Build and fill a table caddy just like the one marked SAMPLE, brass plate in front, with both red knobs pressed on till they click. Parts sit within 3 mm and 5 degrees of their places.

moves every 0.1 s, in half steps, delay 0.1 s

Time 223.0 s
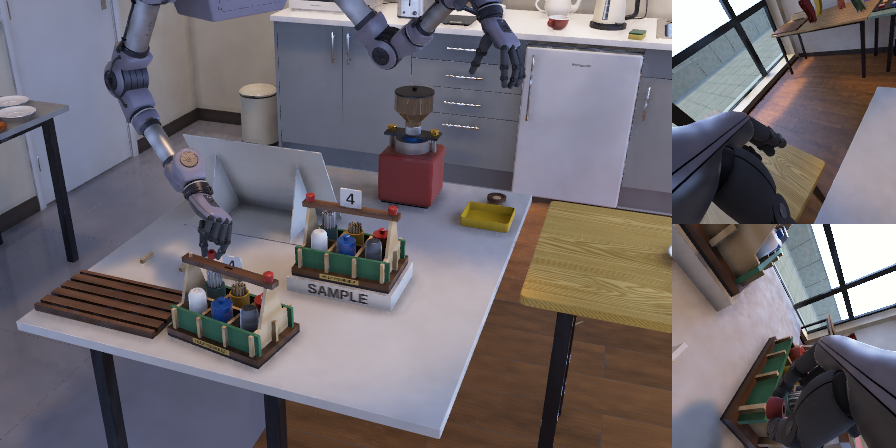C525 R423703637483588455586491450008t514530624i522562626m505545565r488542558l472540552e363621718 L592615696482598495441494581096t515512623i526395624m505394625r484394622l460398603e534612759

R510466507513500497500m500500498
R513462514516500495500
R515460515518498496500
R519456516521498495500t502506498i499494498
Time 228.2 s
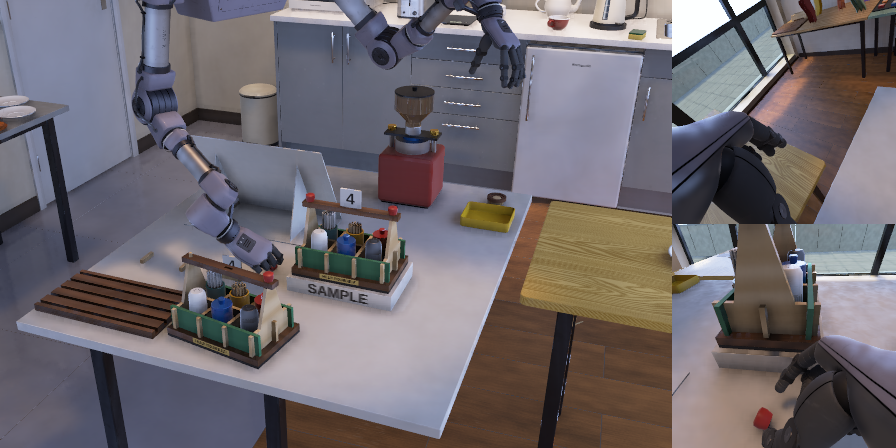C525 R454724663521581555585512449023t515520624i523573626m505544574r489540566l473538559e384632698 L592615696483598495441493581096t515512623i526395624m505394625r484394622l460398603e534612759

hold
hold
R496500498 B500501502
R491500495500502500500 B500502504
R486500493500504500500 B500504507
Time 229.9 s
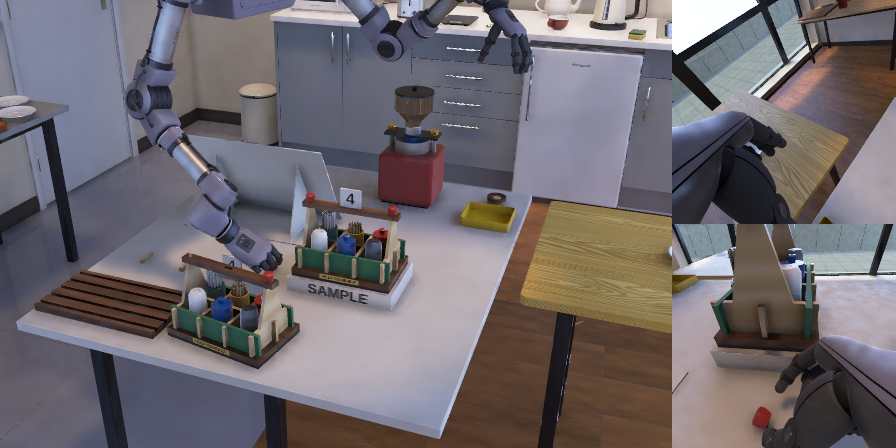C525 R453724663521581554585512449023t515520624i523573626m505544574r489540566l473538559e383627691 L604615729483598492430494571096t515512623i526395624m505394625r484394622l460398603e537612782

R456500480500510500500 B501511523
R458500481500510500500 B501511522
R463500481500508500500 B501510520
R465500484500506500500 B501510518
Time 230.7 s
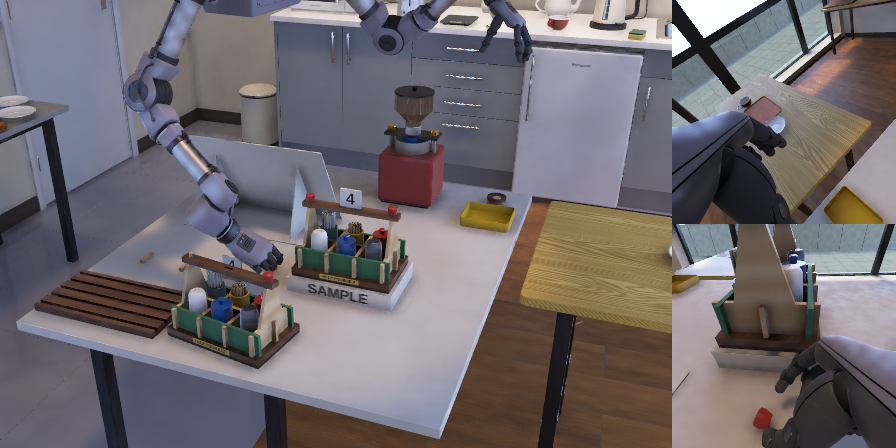C525 R454724663521581555586512450023t515520624i523573626m505544574r489540566l473538559e385621684 L611615756484598491422494562096t515512623i526395624m505394625r484394622l460398603e538612800

R486500493 B501504507
R492500494500502500500 B500503505
hold
hold
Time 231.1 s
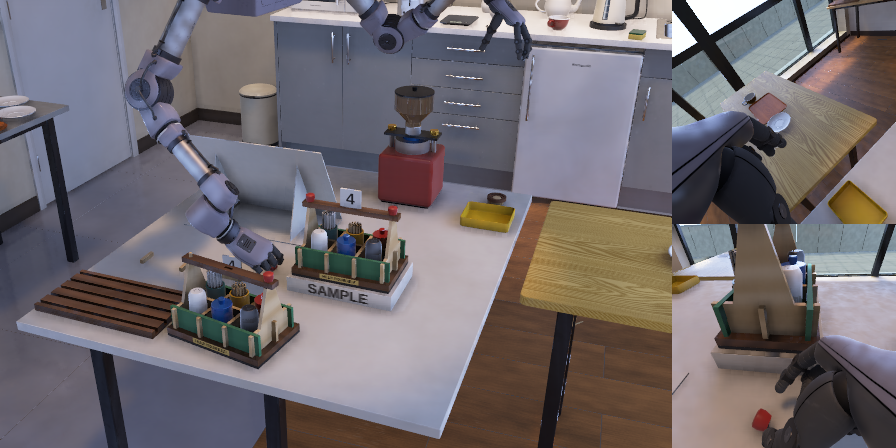C525 R454724663521581554586512450023t515520624i523573626m505544574r489540566l473538559e386619682 L612615761485598490420494560096t515512623i526395624m505394625r484394622l460398603e538612804

hold
hold
hold
R499486502488502505500
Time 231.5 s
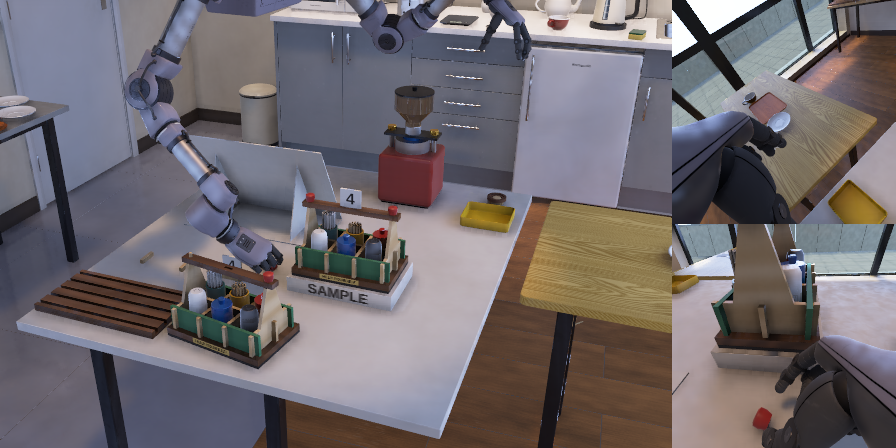C525 R454724663521581554585512449023t515520624i523573626m505544574r489540566l473538559e386619683 L611615761485598490420493560096t515512623i526395624m505394625r484394622l460398603e538612804

R500470504478504509500t501505499i500495499m500500499r500500499l500500499
R500460509472504510500t500501500i500499500m500499500r500499500l500500501
R505458507467506512500t500502500i500498500m500500499r500500499l500500501
R507458508466508514500t500506499i499495499m500500498r500500498l500500499
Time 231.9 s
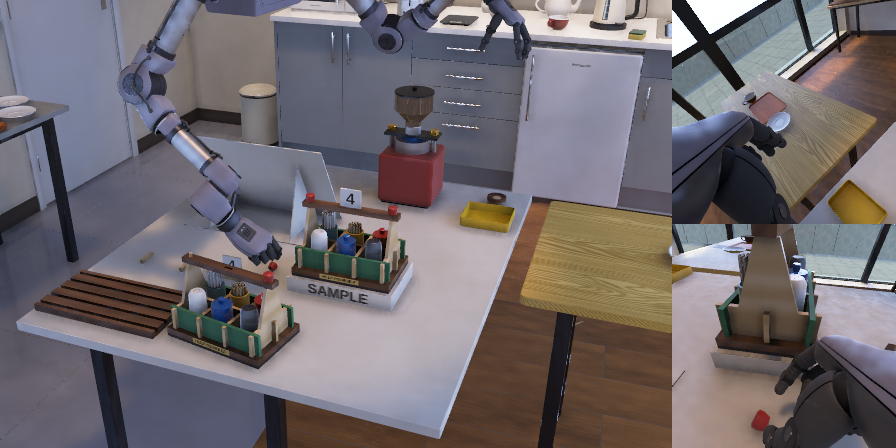C525 R453719663517588543584510446019t515523624i523570625m505543574r489540566l473538559e380617690 L611615761485598490420493560096t515512623i526395624m505394625r484394622l460398603e538612804

R505462512466508514500t500499500i500501500m500501500r500501500l500500499
R506466514466508514500i500502500m500500501r500500501l500499500
R510472516466508514500t500496501l500500501
R511488522467510517500
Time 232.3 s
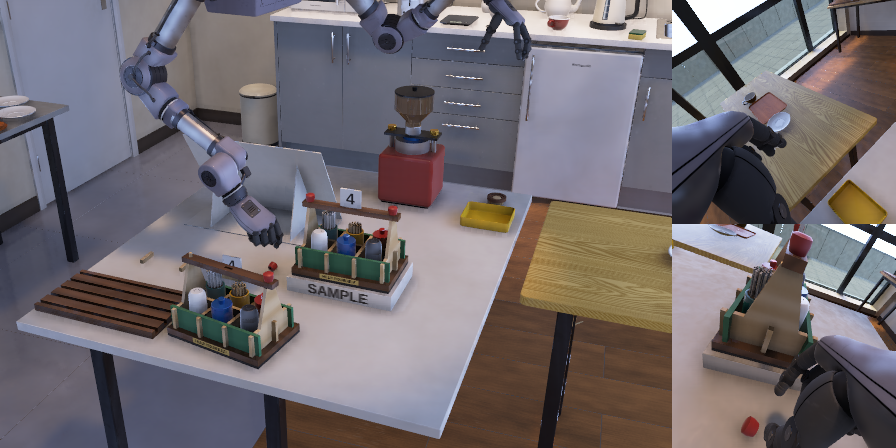C525 R454711664509598520580505440019t515523624i523570625m505544573r489540565l473537559e378616709 L611615761485598490420494560096t515512623i526395624m505394625r484394622l460398603e538612804

R512506524468510517500
R512520524469508516500
R511526522472508515500
R510530521474508516500
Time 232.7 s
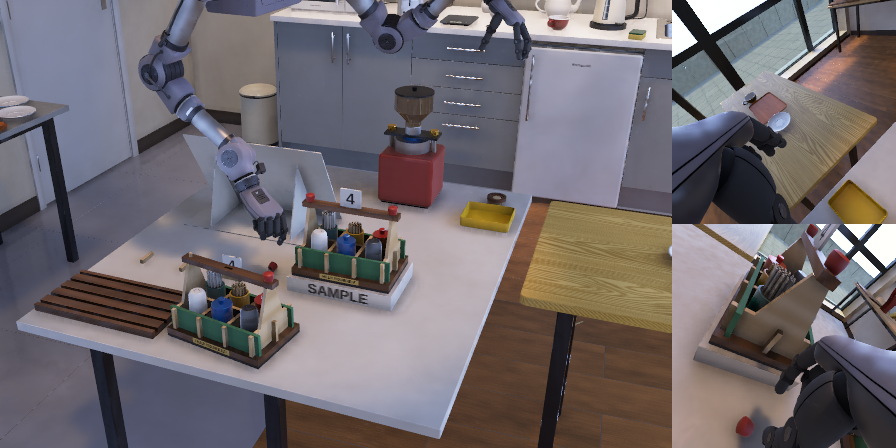C525 R456712668497600496575500434021t515521624i523571625m505543574r489540566l473538560e386618725 L612615761485598490420494560096t515512623i526395624m505394625r484394622l460398603e538612804

R510534516472508515500
R509536514476506512500
R507536508485504508500
R505524503491502504500
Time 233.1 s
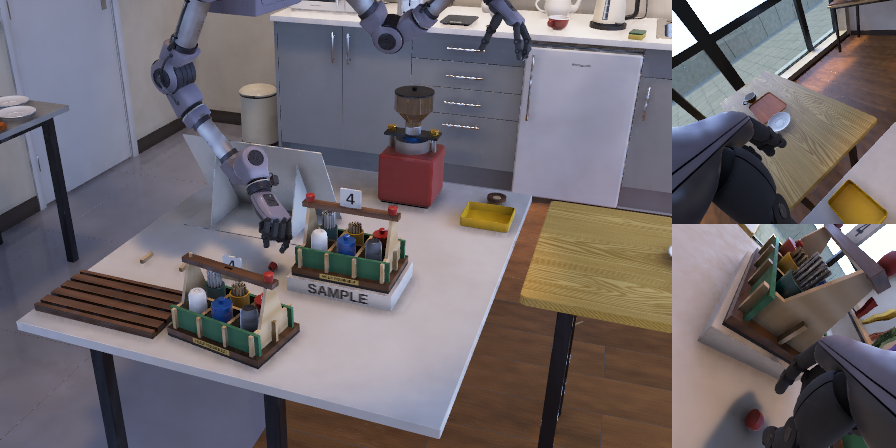C525 R457719671485596478572495430021t515521624i523571625m505543574r489540566l473538560e393621727 L611615761485598490420493560096t515512623i526395624m505394625r484394622l460398603e538612804

R500510500
R500502500
hold
hold
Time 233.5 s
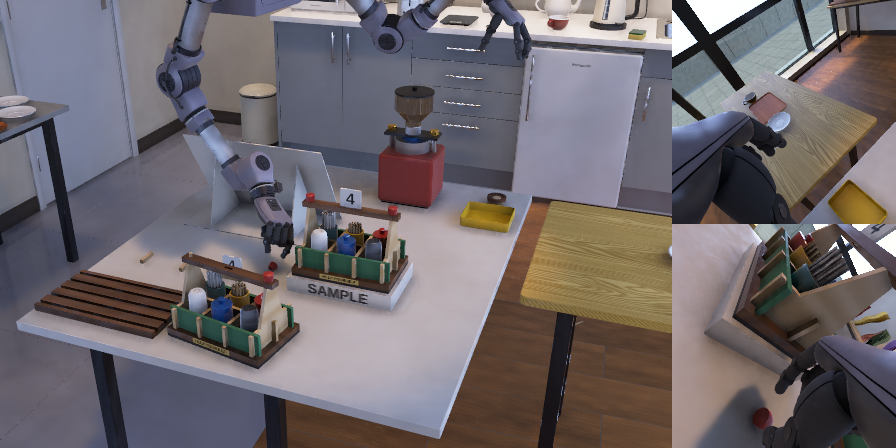C525 R457722671483595474571494430021t515521624i523571625m505543574r489540566l473538560e395622725 L611615761485598490420493560096t515512623i526395624m505394625r484394622l460398603e538612804

R497508496
R494520495
R493528492
R496528491
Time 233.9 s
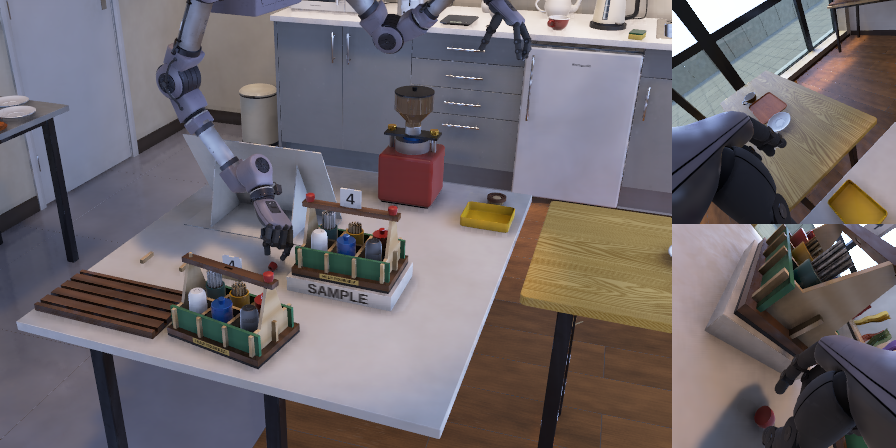C525 R457724671483595474571494430021t515521624i523571625m505543574r489540566l473538560e395623724 L611615761485598490420493560096t515512623i526395624m505394625r484394622l460398603e538612804

R496524491
R496520495
R497514496
hold
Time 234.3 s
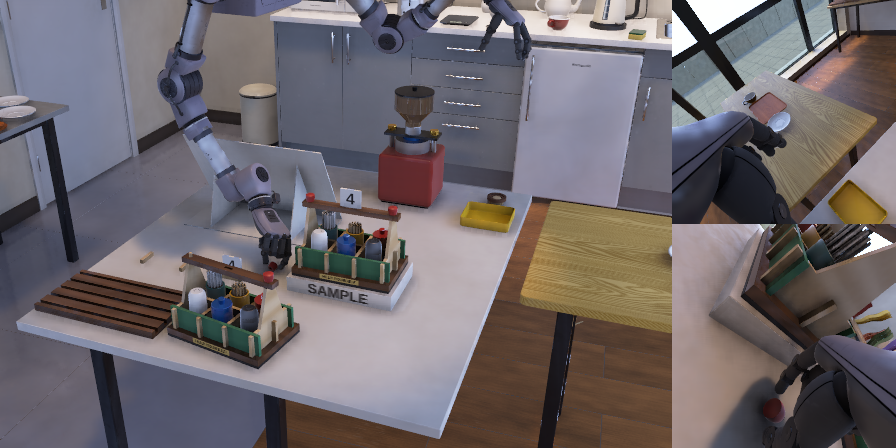C525 R456729669483595474571494430021t515521624i523571625m505543574r489540566l473538560e397625719 L611615761485598490420493560096t515512623i526395624m505394625r484394622l460398603e538612804

hold
R499500502
hold
Rt500503500
Rt500506500i500497501
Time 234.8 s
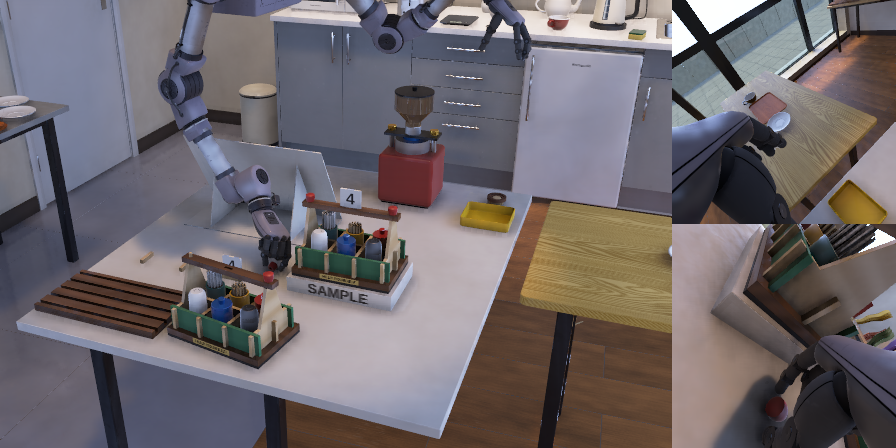C525 R456730669483595474571494430021t515522624i523571625m505543574r489540566l473538560e397625719 L611615761485598490420493560096t515512623i526395624m505394625r484394622l460398603e538612804

Rt500506500
Rt500505500i500496500
Rt500505500i499494500
Rt500504500i499493500
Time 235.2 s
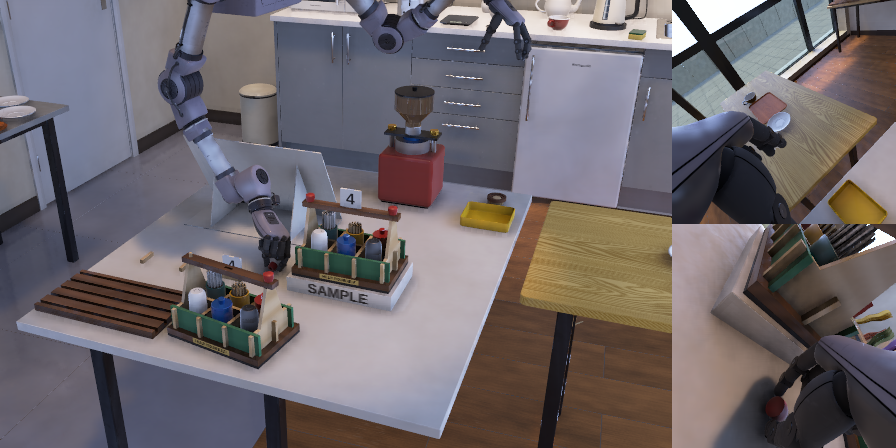C525 R456730669483595474571494430013t515528624i522568626m505543574r489540566l473538560e397625719 L611615761485598490420493560096t515512623i526395624m505394625r484394622l460398603e538612804

Rt500504500
Rt500501499i500497499
Rt501505498i500494497m500500499r500500499l500500499
Rt501509497i499491496m500500497r500500497l500500497
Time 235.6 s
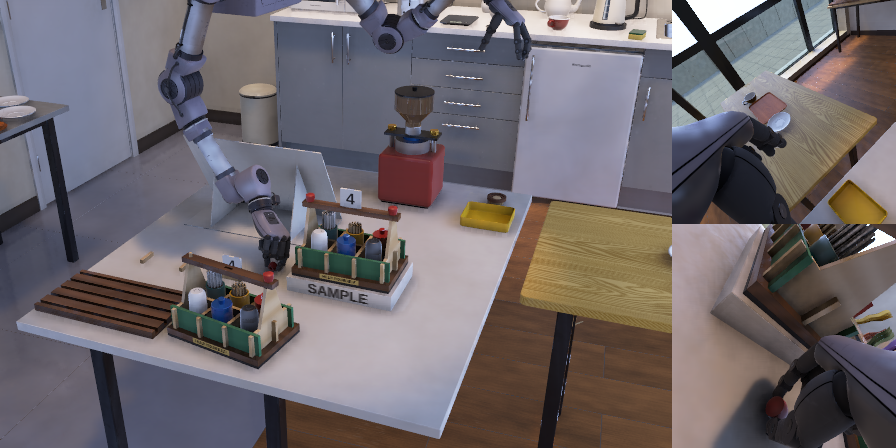C525 R456730669483595474571494430009t515530625i522564626m505543574r489540566l473538560e397625719 L611615761485598490420493560096t515512623i526395624m505394625r484394622l460398603e538612804

Ri499492498
Rm500500497r500500497
Rm500500497r500500497l500500498
Rm500500497l500500498
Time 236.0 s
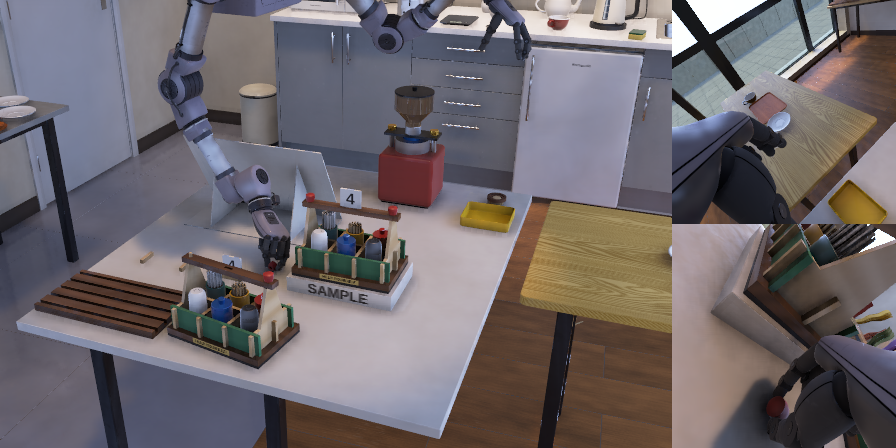C525 R456730669483595474571494430008t514531624i522563626m505543571r489540563l473538557e397625719 L611615761485598490420493560096t515512623i526395624m505394625r484394622l460398603e538612804

Rt502508498m500500497r500500497l500500498
R500496500i499492497m500500497r500501497l500500498
R500486500
R500472500503500499500m500500497r500501497l500501498
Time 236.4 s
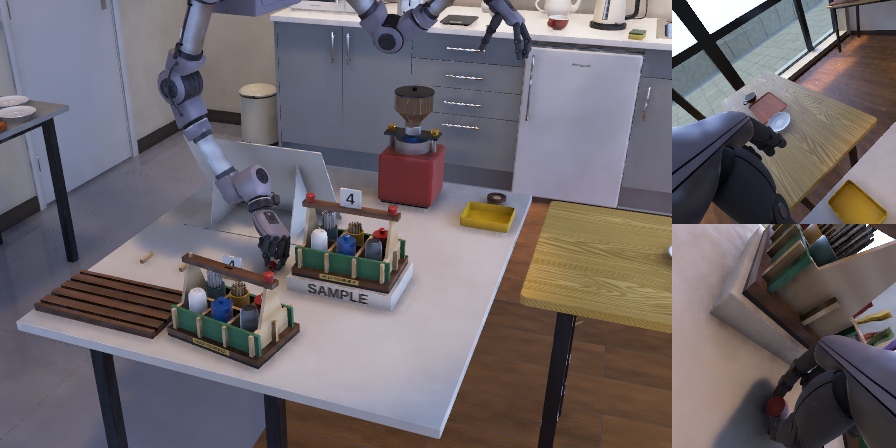C525 R456730669483595474571494430008t514531624i522563625m505544567r488541559l473538554e397625719 L611615761485598490420493560096t515512623i526395624m505394625r484394622l460398603e538612804

R500456500506498497500
R499444497510494494500
R497440496514490491500m500501498r500501499l500501498
R497440496516488490500
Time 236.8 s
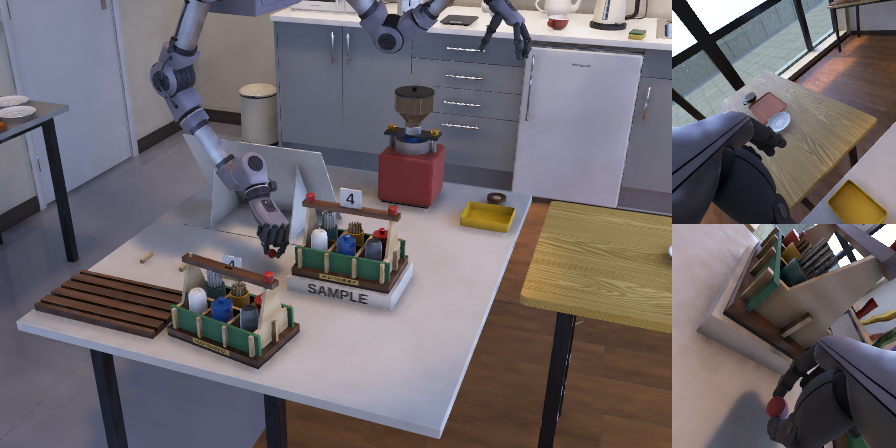C525 R456720669487597480573496432008t514531624i522563625m505544564r488541556l473539553e392622723 L611615761485598490420493560096t515512623i526395624m505394625r484394622l460398603e538612804

R498438495519488490500
R498444495519488490500
R497448496518488491500
R497446496521488490500
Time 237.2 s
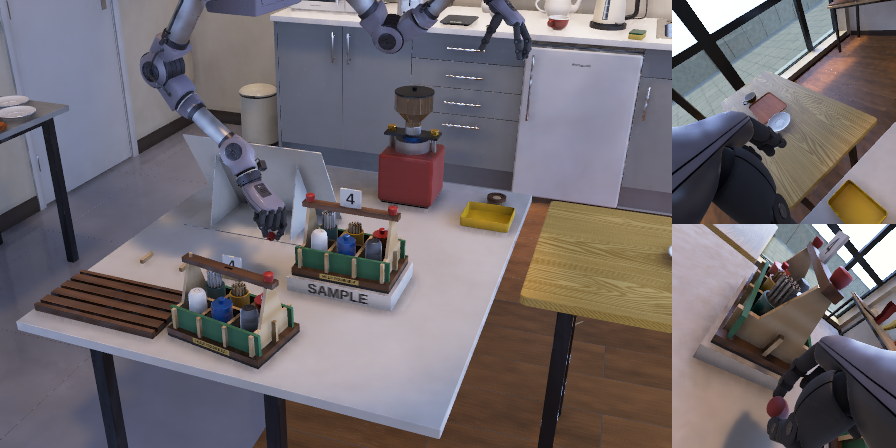C525 R456707668497600493579498438008t514531624i522563625m505545563r488542556l472539551e385616727 L611615761485598490420493560096t515512623i526395624m505394625r484394622l460398603e538612804

R498438495524486488500
R499436493529484488500
R499442493531482489500
R498476495531484491500
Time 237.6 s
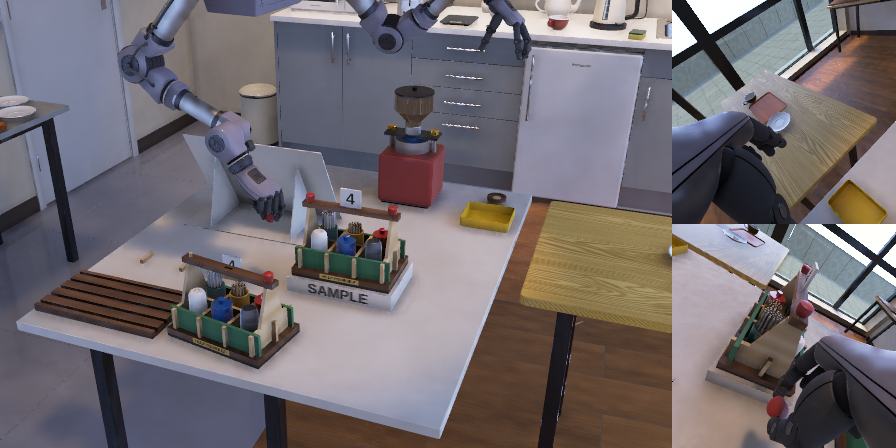C525 R456694668505599511585502447008t514531624i522563625m505545563r488542556l472539551e374611718 L611615761485598490420493560096t515512623i526395624m505394625r484394622l460398603e538612804

R498528495531484491500
R499564493533484492500
R498576490533486492500
R498580490533488492500
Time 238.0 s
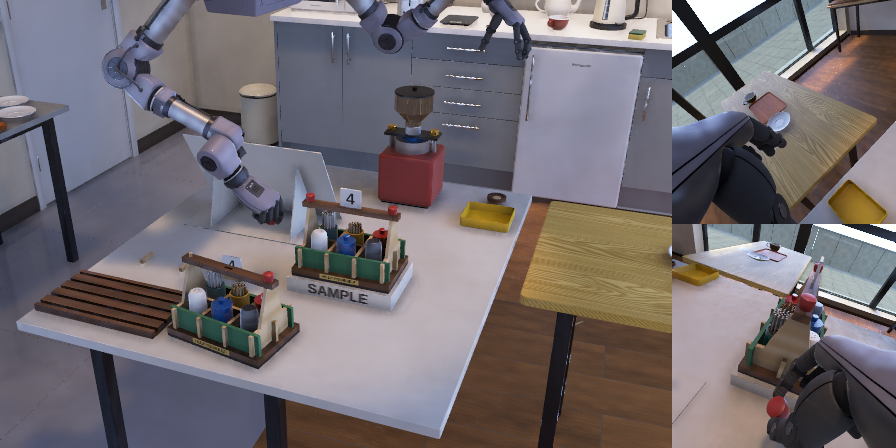C525 R456700668508594534591507460008t514531624i522563625m505545563r488542556l472539551e370609698 L611615761485598490420493560096t515512623i526395624m505394625r484394622l460398603e538612804

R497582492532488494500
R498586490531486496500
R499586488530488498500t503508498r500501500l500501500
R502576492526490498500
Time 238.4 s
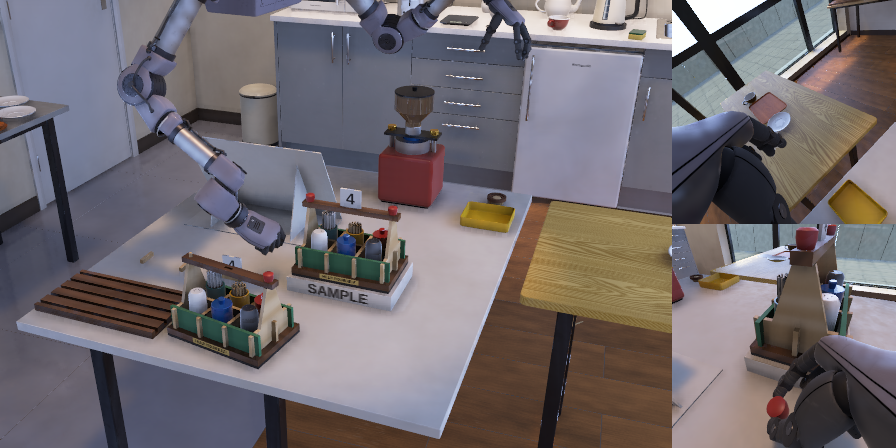C525 R455718668508583556595511471008t514531624i522563625m505545563r488542556l472539551e382617684 L611615761485598490420493560096t515512623i526395624m505394625r484394622l460398603e538612804

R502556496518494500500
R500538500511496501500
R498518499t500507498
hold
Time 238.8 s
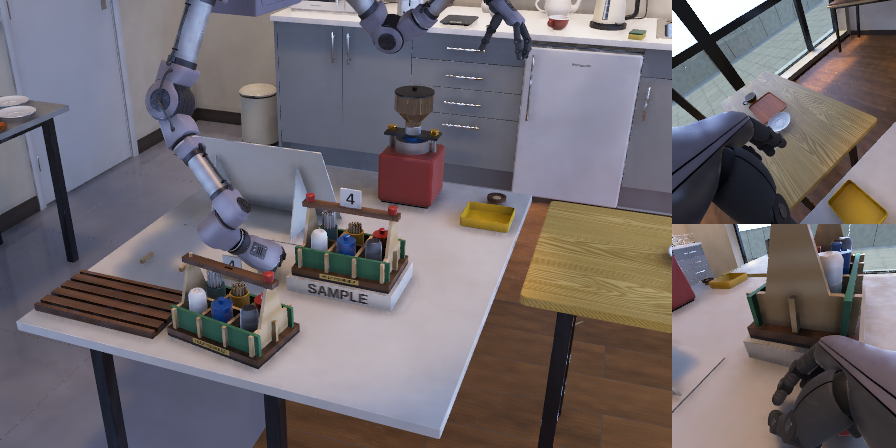C525 R456728667506575566596512477000t517538622i521556623m505545563r488543556l472540551e399625678 L612615761485598490420494560096t515512623i526395624m505394625r484394622l460398603e538612804

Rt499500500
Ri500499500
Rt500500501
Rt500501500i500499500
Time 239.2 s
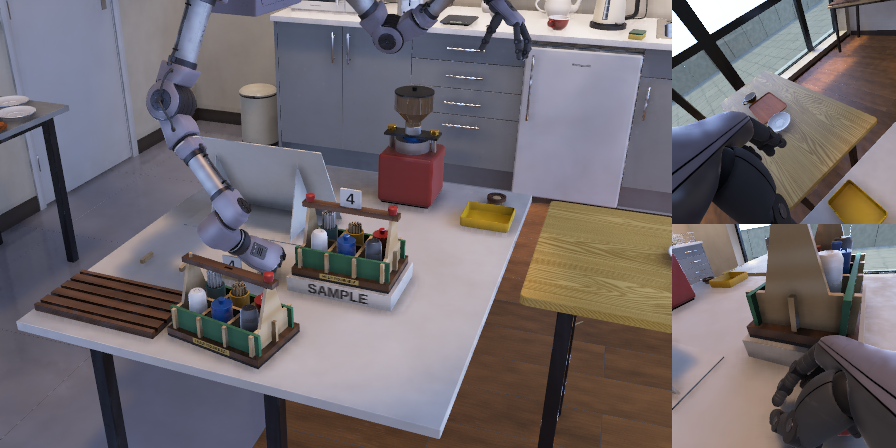C525 R456728667506576565596513477000t516538622i521555623m505545563r488543556l472540551e400625677 L611615761485598490420493560096t515512623i526395624m505394625r484394622l460398603e538612804

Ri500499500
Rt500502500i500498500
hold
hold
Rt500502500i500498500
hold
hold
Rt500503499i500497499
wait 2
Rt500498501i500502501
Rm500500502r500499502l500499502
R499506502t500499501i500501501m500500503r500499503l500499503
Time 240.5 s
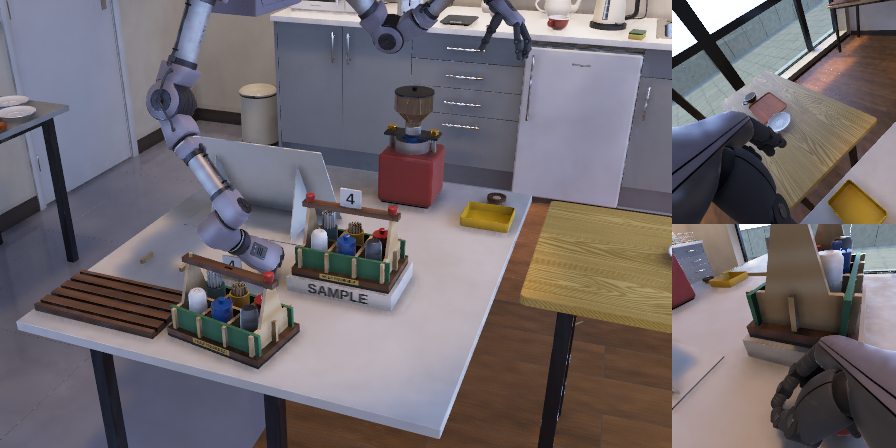C525 R456728667506576565596513477000t515540623i521552623m505545563r488543556l472540551e399625677 L611615761485598490420493560096t515512623i526395624m505394625r484394622l460398603e538612804

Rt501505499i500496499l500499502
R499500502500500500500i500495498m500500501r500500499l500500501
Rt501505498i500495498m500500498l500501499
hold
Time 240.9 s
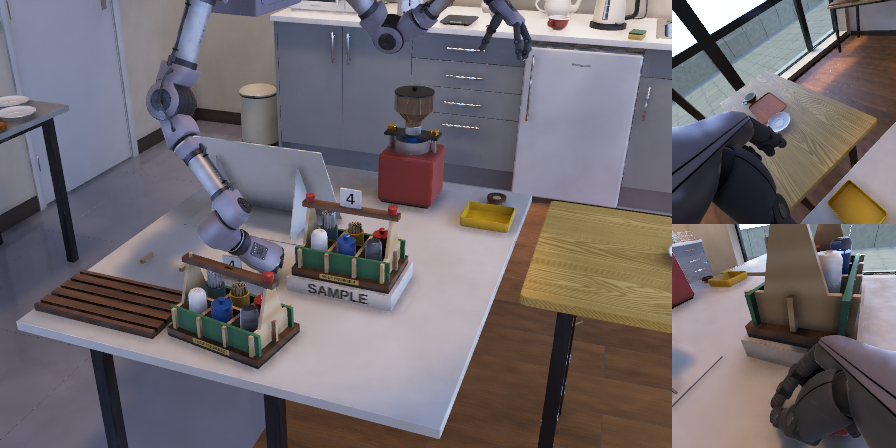C525 R456728667506576564597512477000t516541623i521552624m505545566r488542558l473539553e399625678 L611615761485598490420494560096t515512623i526395624m505394625r484394622l460398603e538612804

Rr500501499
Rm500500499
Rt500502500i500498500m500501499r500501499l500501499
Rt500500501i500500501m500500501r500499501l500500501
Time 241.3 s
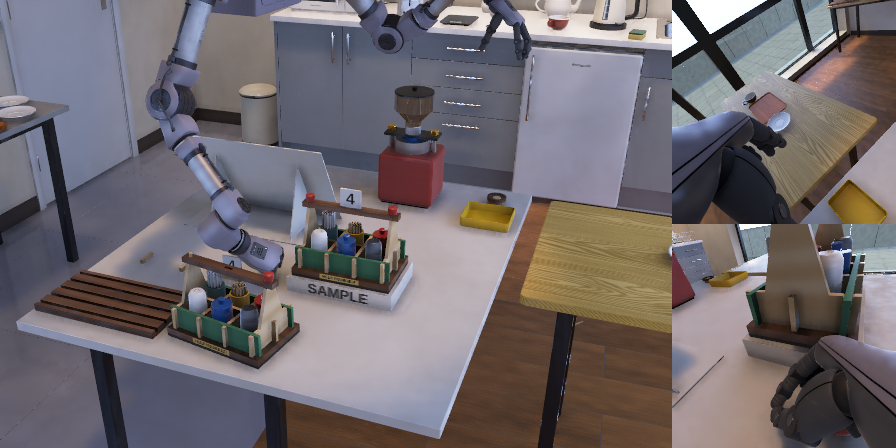C525 R456728667506576565597512477000t515541623i521552624m505545563r488543556l472540551e399625677 L611615761485598490420493560096t515512623i526395624m505394625r484394622l460398603e538612804

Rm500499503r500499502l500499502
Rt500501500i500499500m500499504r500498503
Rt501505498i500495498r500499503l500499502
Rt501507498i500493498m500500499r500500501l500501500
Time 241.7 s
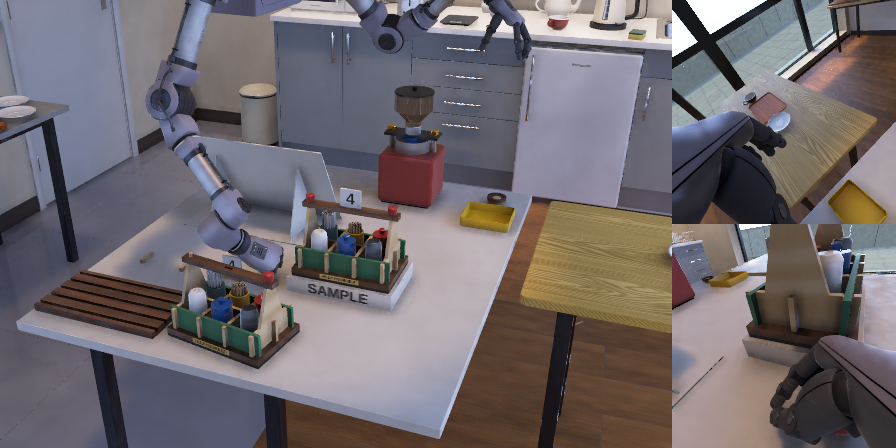C525 R456728667506576565596512477000t515540624i521552625m505544566r488542558l472539553e399625677 L611615761485598490420493560096t515512623i526395624m505394625r484394622l460398603e538612804

Rt501506498i500495498m500501497r500501498l500501499
Rt500501500i500499500m500500498r500501498l500500499
R500488500t500498500i500502500m500500501r500499500l500499500
R502466501t500490501i501510501m500499505r500499504l500498503
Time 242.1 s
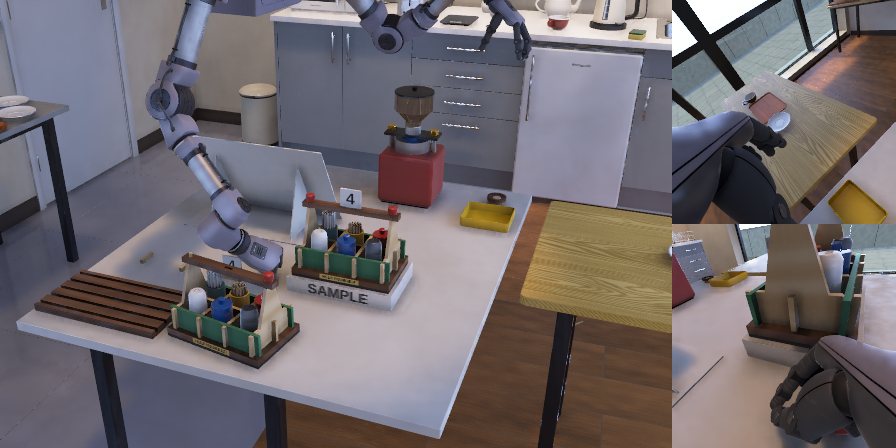C525 R456728667506576565596512477000t515541623i521551625m505545564r488542558l472540552e399625678 L611615761485598490420493560096t515512623i526395624m505394625r484394622l460398603e538612804

R501456498497492501500t500481501i502519501m500499508r500499505l500499505
R499456497491480500500t500480501i502520501m500499508r500499506l500499505
R500462496488470498500m500500505r500499505l500499505
R499466493486466497500
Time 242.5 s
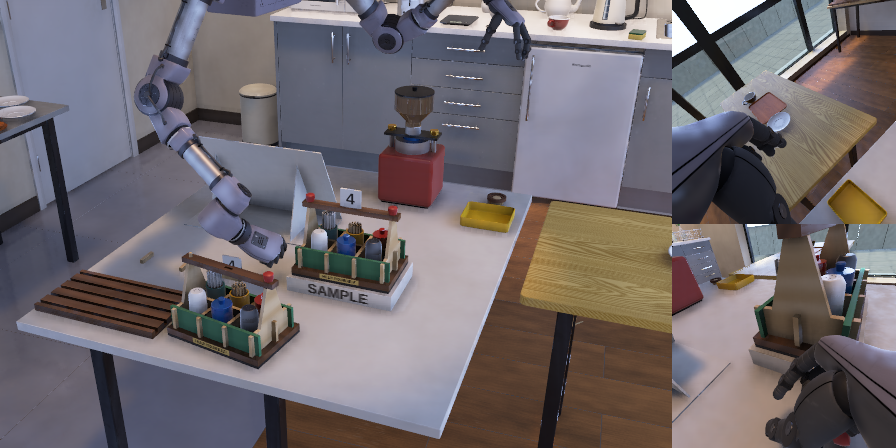C525 R456720667501578563598512483015t515525625i522568626m505543572r489541563l473538557e392621678 L611615761485598490420493560096t515512623i526395624m505394625r484394622l460398603e538612804

R500468491486466497500
R499472493486466497500
R497474492484466496500
R498474490485466494500
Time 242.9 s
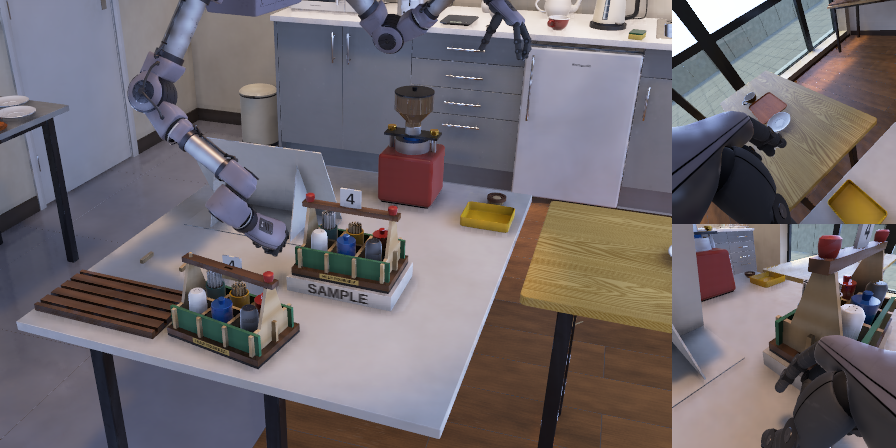C525 R455713665488585552599510507025t515519625i523574626m505543574r489540566l473537560e389619676 L611615761485598490420493560096t515512623i526395624m505394625r484394622l460398603e538612804

R496474491485466494500
R496476491486466493500
R496476491486466493500
R495478488487466491500
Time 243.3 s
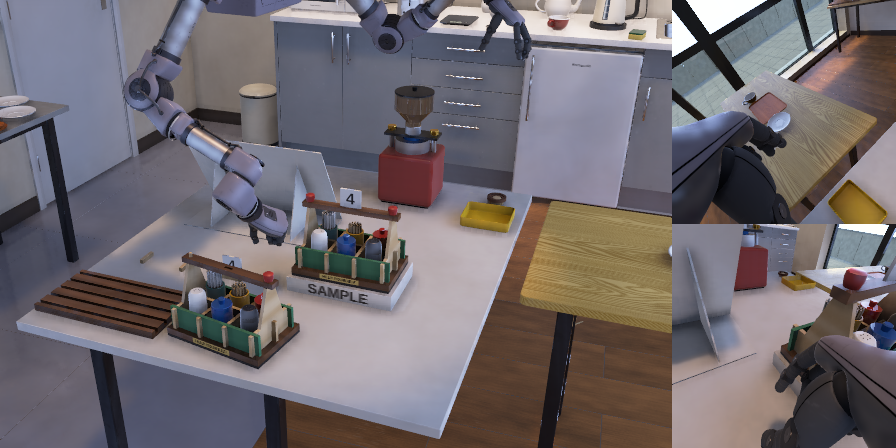C525 R454708662481591538595507531025t515519625i523574626m505543574r489540566l473537560e388618674 L611615761485598490420493560096t515512623i526395624m505394625r484394622l460398603e538612804

R495478488488466492500
R493480487489466490500
R493484483488466489500
R490492481489466487500
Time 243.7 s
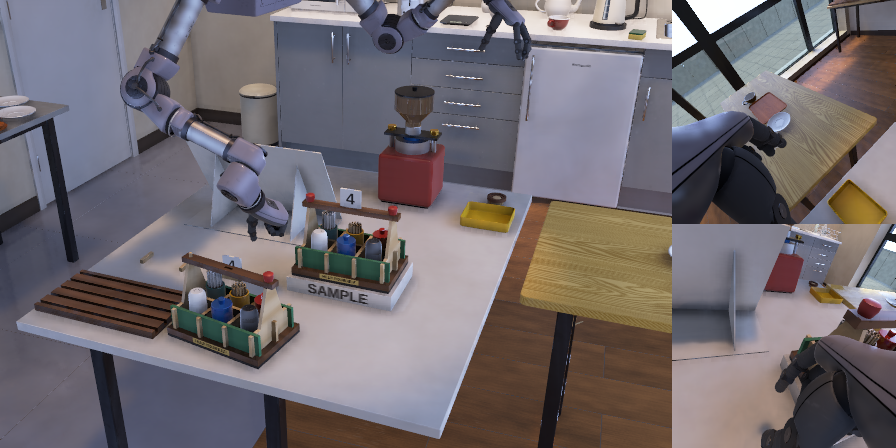C525 R453703659479595523585505553025t515519625i523574626m505543574r489540566l473537560e386616672 L611615761485598490420493560096t515512623i526395624m505394625r484394622l460398603e538612804

R490504484490466488500
R493516487491466486500
R495524493491468486500
R496528495491466486500
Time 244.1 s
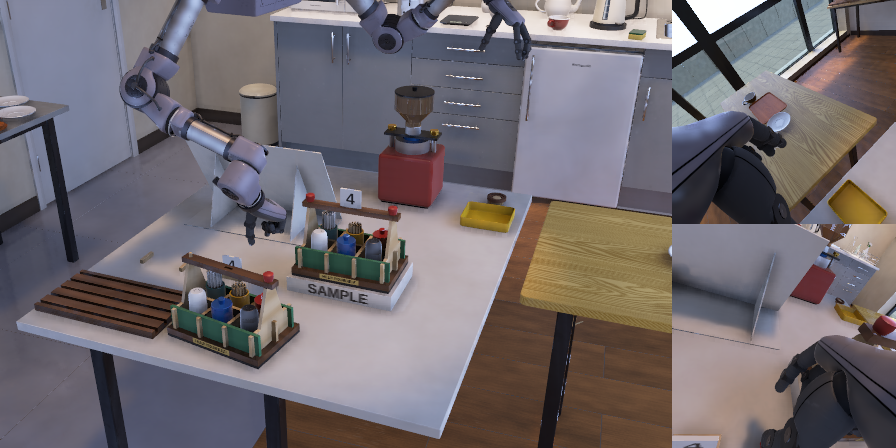C525 R451704655485598511569503573025t515519625i523574626m505543574r489540566l473537560e387616670 L611615761485598490420493560096t515512623i526395624m505394625r484394622l460398603e538612804

R496530498494468486500
R496532498495466484500
R498530499494470486500
R498528499495474488500
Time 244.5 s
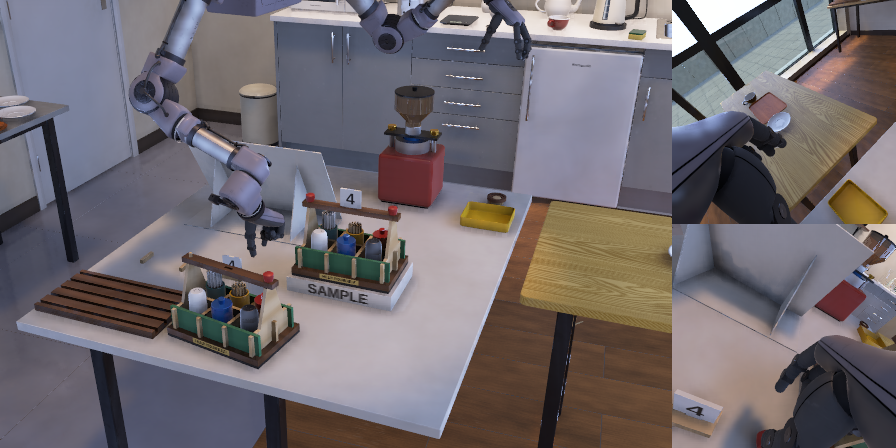C525 R450710654494600503549500587025t515519625i523574626m505543574r489540566l473537560e392619672 L611615761485598490420493560096t515512623i526395624m505394625r484394622l460398603e538612804

R497520501497484492500
R500508500499494497500
R500500500500498500500
hold
